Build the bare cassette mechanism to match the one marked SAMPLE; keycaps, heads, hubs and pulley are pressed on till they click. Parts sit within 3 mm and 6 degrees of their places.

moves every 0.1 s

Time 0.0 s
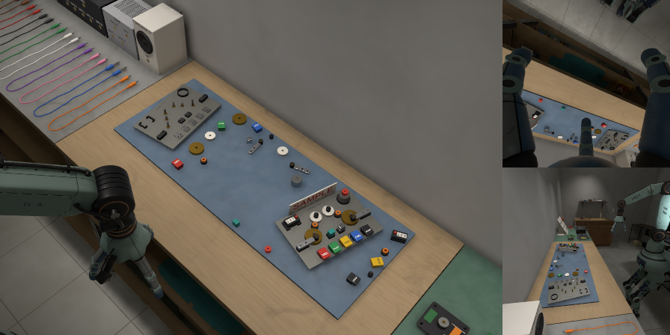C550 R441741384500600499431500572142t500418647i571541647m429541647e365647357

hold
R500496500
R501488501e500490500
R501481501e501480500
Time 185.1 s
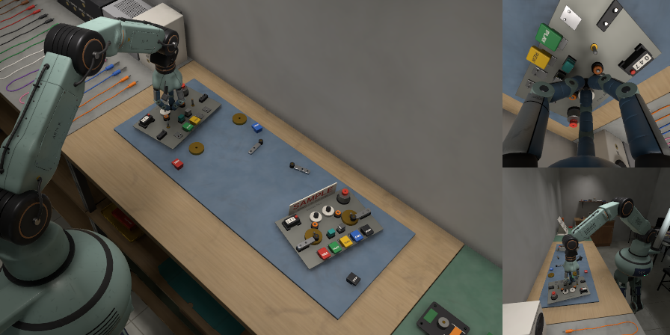C550 R438787554500600500411500546008t500489646i510506647m488507646e404682486

B528498500
B515499500
hold
R501499498
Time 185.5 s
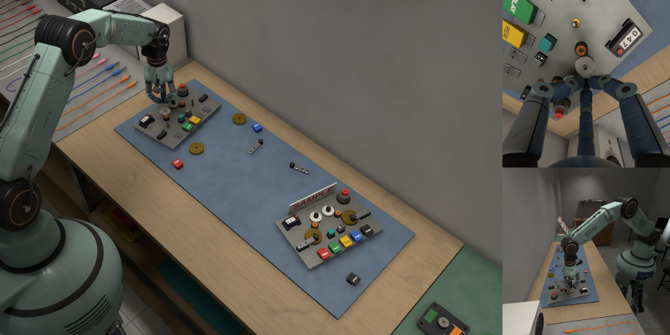C550 R433787560500600500411500546008t500489646i510506647m488507646e399682492

hold
hold
hold
hold
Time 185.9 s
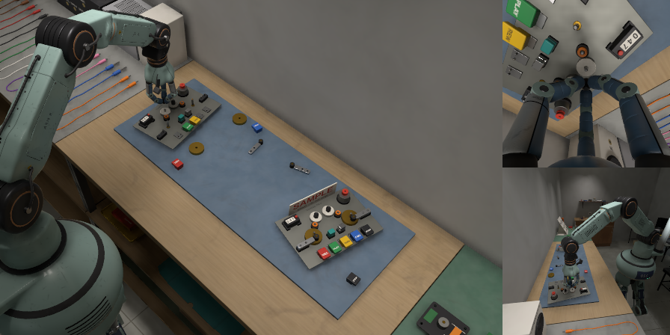C550 R433786559500600500411500546008t500489646i510506647m488507646e399681492

hold
R500504497501500500500
R500509495
R501509494501500500500
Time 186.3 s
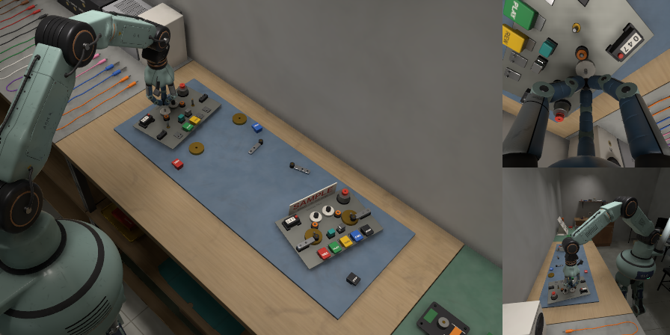C550 R433788558500600501411500546008t500489646i510506647m488507646e399681492

R501507496
R500504497i489493493m512494494
R500502499
hold
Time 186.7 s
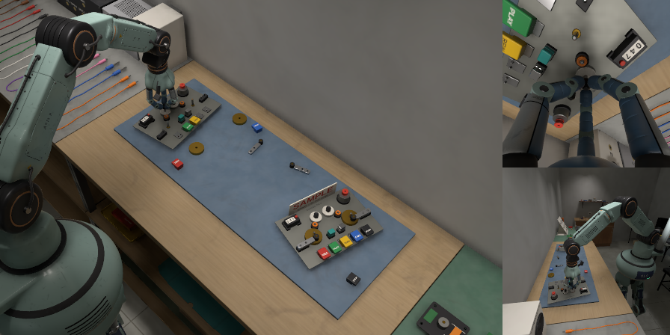C550 R433790557500600502411499546008t500489646i510505647m488507647e399681491

hold
hold
R500501500
R500503501
R500504501
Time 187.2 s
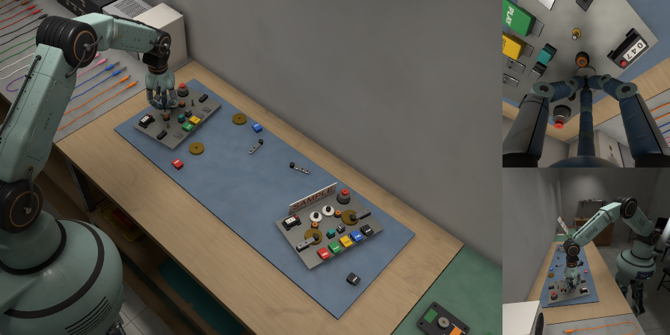C550 R433791557500600501411499546008t500489646i510505647m488507647e399682492

R500505500
R500505500
R500505500
R500505500
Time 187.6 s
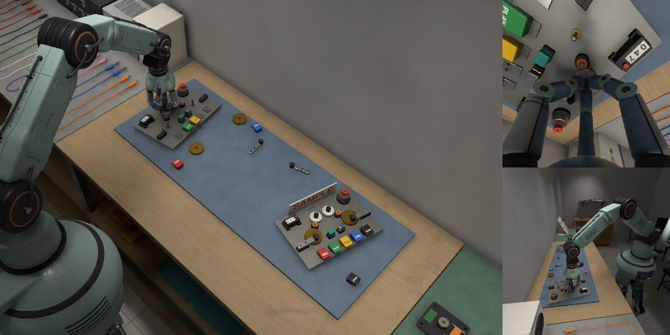C550 R433793557500600501411499546008t500489646i510505647m488507647e400683492

R500504500
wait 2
R500501500t499510495i486493492m514492492
R500503500t499516491i479489485m521488485
R500505500t499518490i477487483m524487483
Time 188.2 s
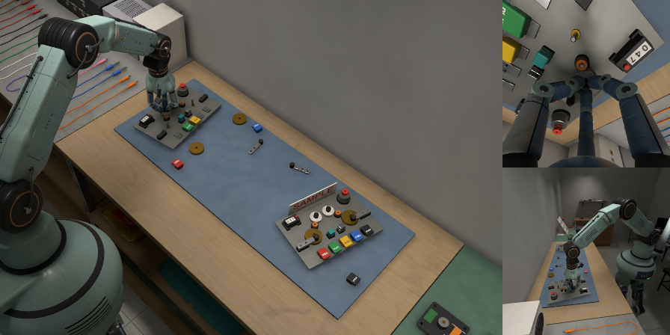C550 R433794557500600502411499546008t500489646i509505646m488507646e400683493

R500507500t499518490i477487483
R500509500t499518490m523487484
R500511500t499518490
R500512500
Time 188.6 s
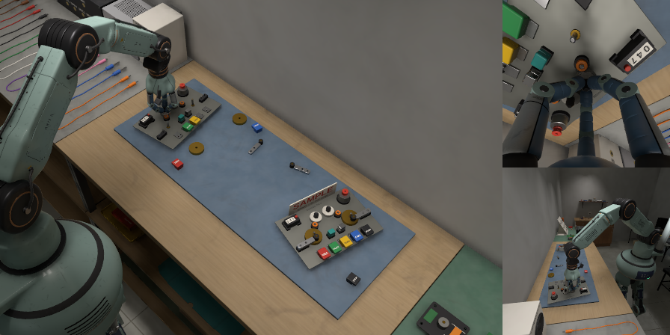C550 R433795557500600502411499546007t500489646i509505646m489507646e400684493

R500514500
R501501501500500500500
R500500500
hold
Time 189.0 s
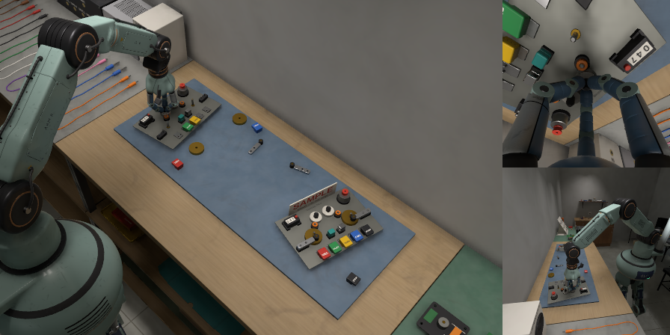C550 R433794557500600502411499546007t500489646i510505646m489507646e400683492

hold
hold
hold
R500500500
hold
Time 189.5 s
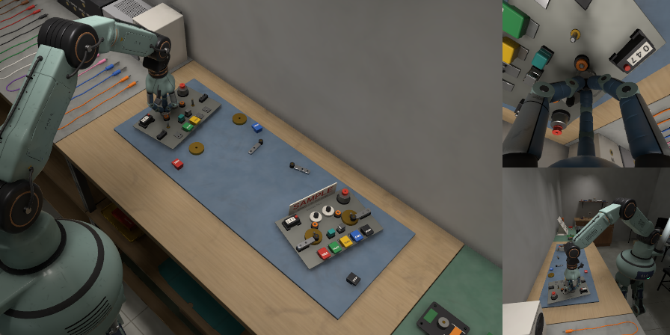C550 R433794557500600502411499546007t500489646i509505646m489507646e400683492

hold
Rm521488486
R500500500t500513493i483490489m516490490
Rt500509495i488493493m511493494
Rt500505498i493496497m506496498
hold
Ri493496496m506497497
Rt500503498i496498498m503498498
Rt500500499i500500499m500500499
Rt500498500i502501500m498501500
Rt500496500i503502500m496502500
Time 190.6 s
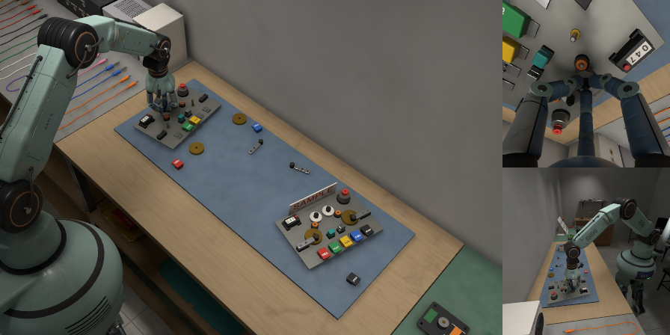C550 R433794557500600502411499546012t500486647i512506647m487507646e400683492

Rt500496500i504502500m496502500
hold
Rt500498500i503502500m499500501
Rm500500501
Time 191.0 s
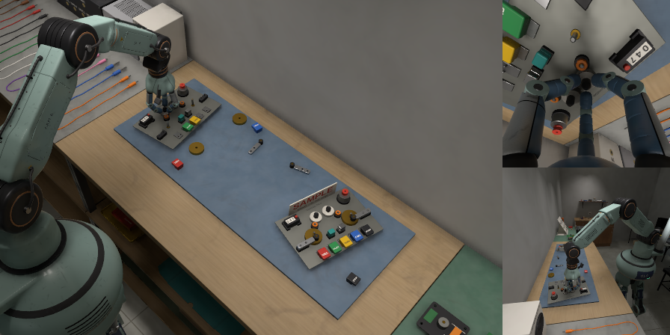C550 R433794557500600502411499546019t500483647i515508647m484509646e400683492

R500497500t500499500
R500491500
R509483500500503500500
R524477501501506499500
